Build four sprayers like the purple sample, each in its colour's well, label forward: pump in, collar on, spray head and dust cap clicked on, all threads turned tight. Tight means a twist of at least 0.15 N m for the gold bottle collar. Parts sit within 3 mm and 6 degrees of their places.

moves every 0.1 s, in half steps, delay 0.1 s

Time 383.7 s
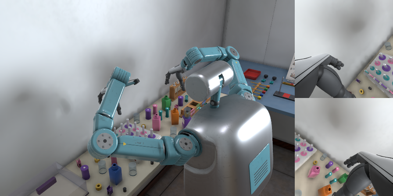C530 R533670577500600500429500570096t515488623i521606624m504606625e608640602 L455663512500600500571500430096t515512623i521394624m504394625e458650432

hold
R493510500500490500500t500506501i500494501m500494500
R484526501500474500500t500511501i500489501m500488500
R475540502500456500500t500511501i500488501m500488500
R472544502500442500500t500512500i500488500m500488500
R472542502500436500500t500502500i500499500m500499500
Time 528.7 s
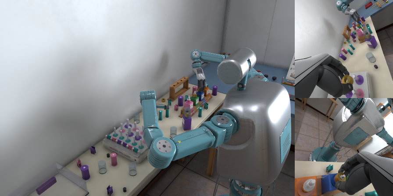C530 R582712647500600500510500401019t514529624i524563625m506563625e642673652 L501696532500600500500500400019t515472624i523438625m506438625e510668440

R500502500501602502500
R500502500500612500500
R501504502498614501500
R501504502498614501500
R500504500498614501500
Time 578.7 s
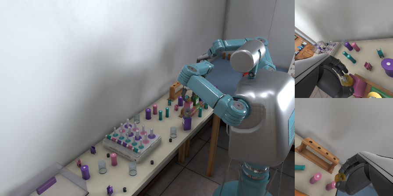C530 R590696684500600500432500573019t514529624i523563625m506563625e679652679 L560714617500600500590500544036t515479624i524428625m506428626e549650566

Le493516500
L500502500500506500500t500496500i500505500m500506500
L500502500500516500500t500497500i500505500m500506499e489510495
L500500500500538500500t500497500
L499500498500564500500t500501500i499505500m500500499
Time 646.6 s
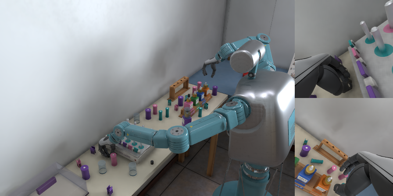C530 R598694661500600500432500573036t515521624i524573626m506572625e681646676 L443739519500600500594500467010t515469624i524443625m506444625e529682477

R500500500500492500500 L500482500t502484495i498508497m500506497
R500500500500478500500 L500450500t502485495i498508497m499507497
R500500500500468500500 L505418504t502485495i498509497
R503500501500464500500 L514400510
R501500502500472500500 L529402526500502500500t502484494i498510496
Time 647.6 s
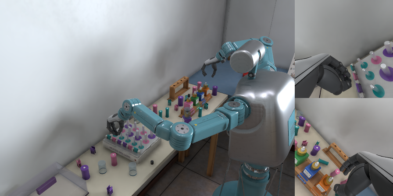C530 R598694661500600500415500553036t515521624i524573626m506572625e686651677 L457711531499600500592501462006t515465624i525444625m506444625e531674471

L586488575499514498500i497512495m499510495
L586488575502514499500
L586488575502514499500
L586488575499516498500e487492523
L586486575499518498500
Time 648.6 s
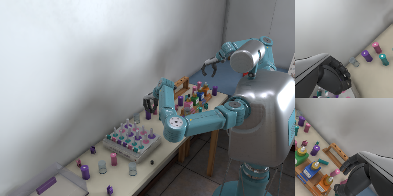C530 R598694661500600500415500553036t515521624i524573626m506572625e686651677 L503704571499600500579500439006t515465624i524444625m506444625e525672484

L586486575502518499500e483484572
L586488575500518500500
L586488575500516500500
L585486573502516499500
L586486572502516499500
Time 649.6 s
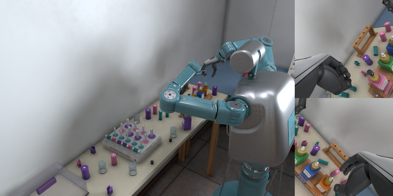C530 R598694661500600500415500553036t515521624i524573626m506572625e686651677 L548697611500600500557500418006t515465624i524444625m506444625e523664531

L585494573500510500500e545480590
L584508572500508500500
L566526557
L538550532502502499500
L513548513
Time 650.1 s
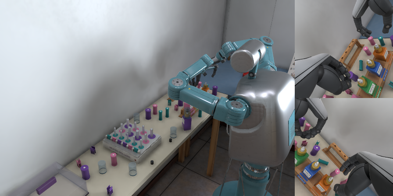C530 R598694661500600500415500553036t515521624i524573626m506572625e686651677 L570697629500600499551499414006t515465624i524444625m506444625e534662554

L504526502t504479492
L500506500
hold
hold
hold
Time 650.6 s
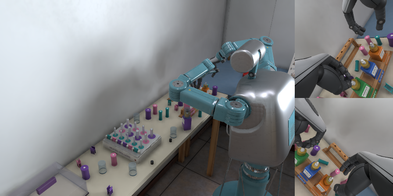C530 R598694661500600500415500553036t515521624i524573626m506572625e686651677 L571704631500600500551500414006t516465624i525444625m506444625e535666555

L502502499505500504500
L502506499507500507500
L502508499506500506500
L500506500
L500508500
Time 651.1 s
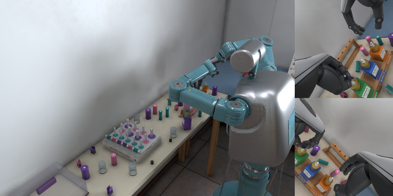C530 R598694661500600500415500553036t515521624i524573626m506572625e686651677 L571705631497600504551505414006t516465624i525444625m506444625e535666555

L500508500
L500510500
L500512500
L500512500
L500512500t502479492i496513495m500508496
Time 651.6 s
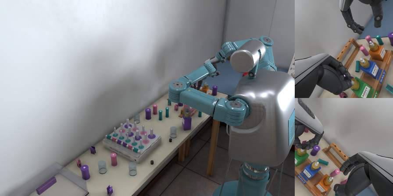C530 R598694661500600500415500553036t515521624i524573626m506572625e686651677 L571706631497600504551506414006t516465624i525444625m506444624e534667555

L502514499
L502514499
L502508499
L502502499
L500494500
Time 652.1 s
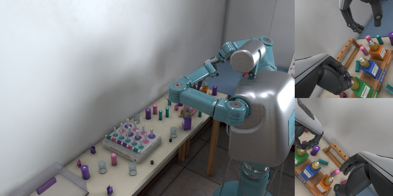C530 R598694661500600500415500553036t515521624i524573626m506572625e686651677 L571707631497600505551506414006t516465624i523444626m506444624e534668555

L500488500
L501488502
hold
L500498500
hold
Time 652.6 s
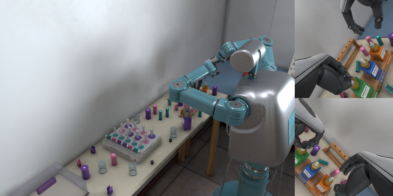C530 R598694661500600500415500553036t515521624i524573626m506572625e686651677 L571705631497600504550505414006t516465624i523444626m506444625e535667555

hold
L500508500
L500514500
hold
L500504500t501480492
hold
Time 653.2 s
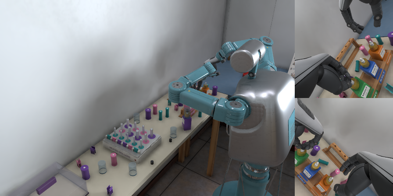C530 R598694661500600500415500553036t515521624i524573626m506572625e686651677 L571707631497600504550505414006t516465624i523444626m506444625e534668555

hold
Rt500504501i500495500m500495500 Lt500489496i499507497m500504498
L500502500500502500500t501500500i500501500m500501500
Rt500504500i500495500m500496500 Lt500501500i500499500m500499500
Rt500504499 Lt500501500i499498500m500498500
Rt500501500 Lt500502500i499498500m500497500
L500498500500502500500t500502500i499497500m500497500
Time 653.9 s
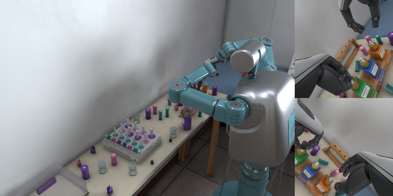C530 R598694661500600500415500553026t515526624i524567626m506567625e686651677 L571707631497600504550505413010t516467624i523442626m506442625e534668555

L500478500500500500500t500506500i500492499m500493500e503478501
R498500497500498500500 L498456497500498500500t500505500i501493499m500493500
R487500480500494500500 L480456480t500502501i501496500m500495501
R470502458500488500500 L455470460
R452504431500480500500e438462498 L431486440499498498500
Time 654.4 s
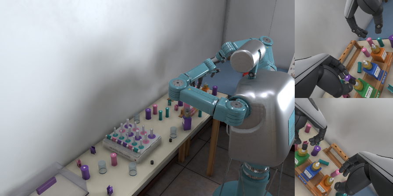C530 R597694659500600500414500551026t515526625i524567626m506567625e685650677 L570700630497600504550505414023t516473624i523434625m506434625e533663553

R440506413500472500500e419456494 L419492429m500501500
R435506406500466500500e410460490 L416494424497500499500
R431506404500460500500e407468487 L415494422
R431506404498456501500 L415494422496500498500
R433506403498454501500 L415496422
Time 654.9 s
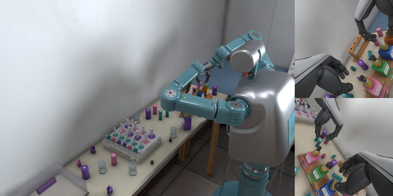C530 R582696637501600500404501527026t515526625i524567626m506567625e664640675 L550697611497600503550504414022t516472625i524435626m506435626e523665529

R434506404498452501500 L413494423
R434506404498452501500e411496470 L413494423497500499500e500506395
R433504406499452503500e410498461 L413494423
R433504406499452503500 L416494424499500498500
R433506406500452500500 L416496424499500498500
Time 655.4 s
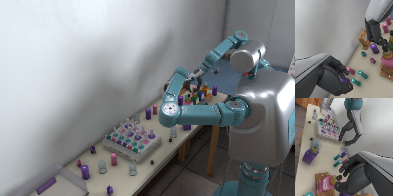C530 R564697611500600500401500484026t515526625i524567626m506567625e639638667 L527696590499600501551502414022t516472625i524435626m506435625e521668500

R433506406500454500500 L418496427497500499500
R433506406498458501500e414526442 L433494439
R433506406498462501500e416528435 L452496457
R434506404499466503500e423530427 L476498478
R438512409499472503500e428538423
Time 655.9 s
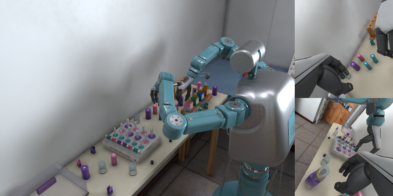C530 R546699586501600500416501446026t515526625i524567626m506567625e615645653 L508695573500600500550500414022t516472625i524435626m506435625e525670483

R454528434499482503500e444552444
R473544463e467550472
R487534484e486530490
R497512495500500500500
hold
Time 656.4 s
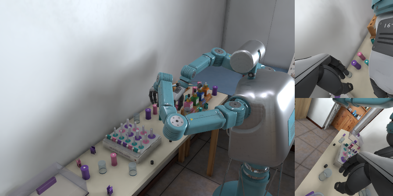C530 R536706571500600500424500435026t515526625i524567626m506567625e602655640 L507695572500600500550500414022t516472625i524435626m506435625e525670483

R499500503
hold
B499506500
B498516500
B496529500
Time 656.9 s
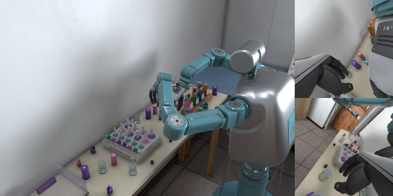C530 R535706571500600500424500435026t515526625i524567626m506567625e602656639 L507695572499600500550500414022t516472625i524435626m506435625e525670482

B494539500
L498500497 B492548500
B492555500
B491561500
B491564500
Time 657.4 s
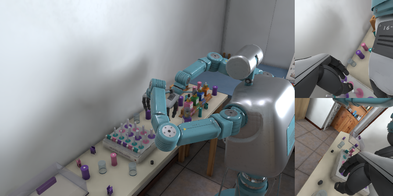C530 R525706551500600500424500435026t515526625i524567626m506567625e591656620 L496694552499600500550500414022t516472625i524435626m506435625e514670462

B490564500
L500500500 B490562500
B491558500
B492553500
B494545500
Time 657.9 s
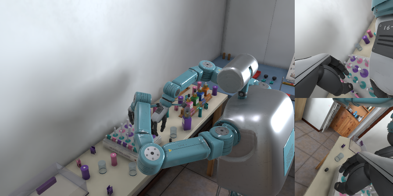C530 R508706519500600500424500435026t515526625i524567626m506567625e575656589 L480695521500600500550500414022t516472625i524435626m506435625e498670431

B495536500
B496525500
B498514500
hold
hold
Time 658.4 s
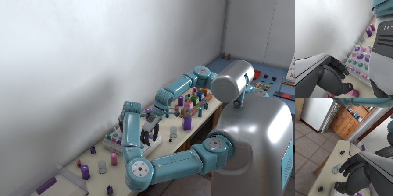C530 R499706504500600500424500435026t515526625i524567626m506567625e566656573 L471695505500600500550500414022t516472625i524435626m506435625e489670416

hold
hold
hold
hold
hold
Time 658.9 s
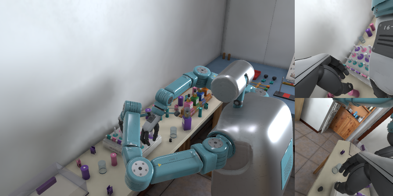C530 R499706504500600500424500435026t515526625i524567626m506567625e566656573 L471695506500600500550500414022t516472625i524435626m506435625e489670416

R501530502e497528507
R504564502e496554512
R505590504e494580513
R504598502e497588509
R504584502e502580506
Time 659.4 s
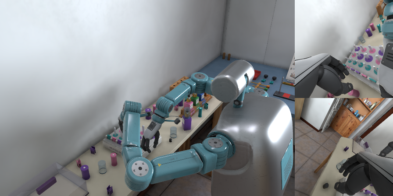C530 R500720505500600500424500435026t515526625i524567626m506567625e565666575 L471695506500600500550500414022t516472625i524435626m506435625e489670416

R503560501
R503532501501502502500
hold
R500500500500500500500
hold
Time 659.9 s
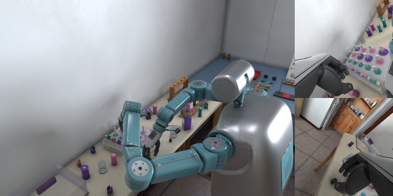C530 R500731505500600500424500435026t515526625i524567626m506567625e565678576 L471695506500600500550500414022t516472625i524435626m506435625e489670416

hold
R500518500e502524499
R500538500e503544498
R500544500e503542498
R500536500
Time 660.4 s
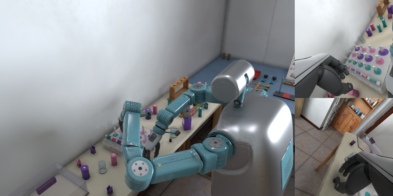C530 R500736505500600500424500435026t515526625i524567626m506567625e566682576 L471695506500600500550500414022t516472625i524435626m506435625e489670416

R500520500
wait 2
Rt500503500i500497500m500498500
R500500500t500506500i500494500m500495500
hold
Rt500505500i500494500m500495500
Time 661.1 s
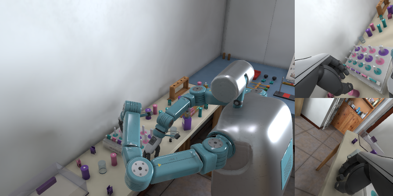C530 R500740505500600500424500435022t515528625i524565626m506565625e566686575 L471695506500600500550500414022t516472625i524435626m506435625e489670416

Rt500505500i500494500m500495500
Rt500505500i500494500m500495500
Rt500505500i500494500m500495500
Rt500500499i499499499m500495500
Rt501510497i498494498m500497498
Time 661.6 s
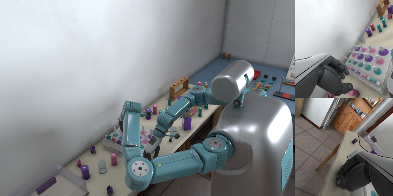C530 R500740505500600500424500435010t515533625i525557626m506558626e566686575 L471695506500600500550500414022t516472625i524435626m506435625e489670416

Rt502519493i498491496m500494496
R500496500t502520493
R500468500t502518494
R500434500m499493497
R502408503t503516495
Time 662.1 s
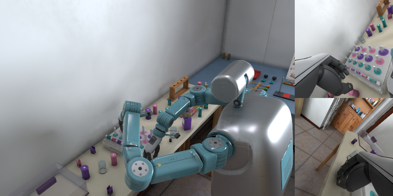C530 R500737505500600500424500435007t515536624i525556626m507558625e566684575 L471695506500600500550500414022t516472625i524435626m506435625e489670416

R507396510
R516398528500502500500e514442529
R529410551500506500500t503517494i497490497e528446546
R541436573499510498500e544464562
R550462587499512498500t503519493i497489496m500492496e557480572
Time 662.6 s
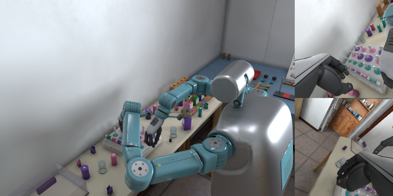C530 R504712511499600500423500437007t515536624i525557626m506558625e569671582 L471695505500600500550500414022t516472625i524435626m506435625e489670416

R556480595500514500500t503522492i497487495m500490496
R557486597500514500500t503523491i497487494m500490495
R557490597501516497500
R557492597501518497500
R557490597499520498500e589494551
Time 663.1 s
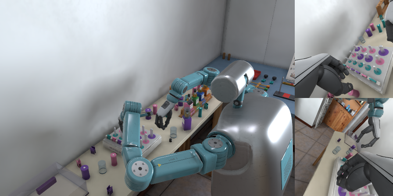C530 R518705535499600500415499447006t515536624i525556626m507558625e587668601 L471695506500600500550500414022t516472625i524435626m506435625e489670416

R557490597500520500500
R557490597502520499500
R557490597501520497500t504520493i497489496m499491496
R555488598501522497500t504517494i497491497m499493497
R557490597502522499500t504519493i497489496m499492496
